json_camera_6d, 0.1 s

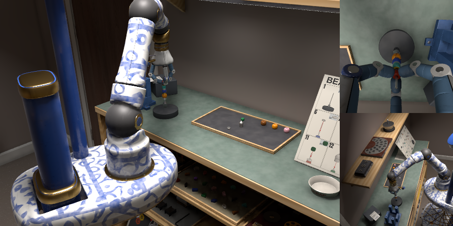R -26 -124 1592, 5 91 42, -26 -39 88, 9, tips 0 -12 132, 11 6 132, -11 5 132. Base. Camera 694, -5 -91 -42
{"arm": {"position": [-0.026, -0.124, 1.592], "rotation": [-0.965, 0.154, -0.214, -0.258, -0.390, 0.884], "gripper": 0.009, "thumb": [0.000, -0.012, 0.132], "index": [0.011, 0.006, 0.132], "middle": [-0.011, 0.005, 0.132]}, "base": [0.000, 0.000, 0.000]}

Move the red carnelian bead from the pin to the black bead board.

{"arm": {"position": [-0.028, -0.150, 1.581], "rotation": [-0.965, 0.155, -0.213, -0.258, -0.390, 0.884], "gripper": 0.000, "thumb": [0.000, -0.007, 0.129], "index": [0.005, 0.003, 0.128], "middle": [-0.003, 0.002, 0.128]}, "base": [0.000, 0.000, 0.000]}
